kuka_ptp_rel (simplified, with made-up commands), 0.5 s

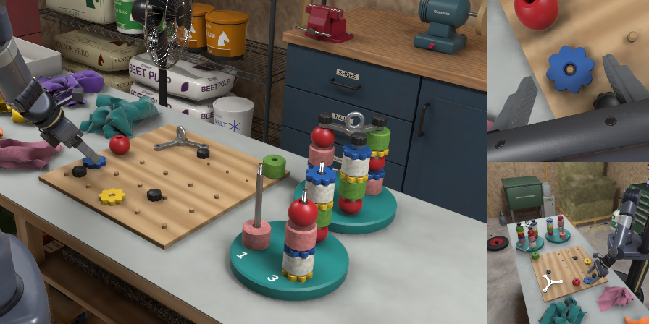R joints -67 46 90 -58 37 103, 373 437 50, 60 9 -80, 16 -99 1, 75. Torso joints 521. Base. Camera 49 -909 719, 43 78 -45, 88 -47 4

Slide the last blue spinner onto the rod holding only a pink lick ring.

PTP_REL {A1 1.39, A2 2.82, A3 -1.28, A4 -2.25, A5 -1.79, A6 1.75}
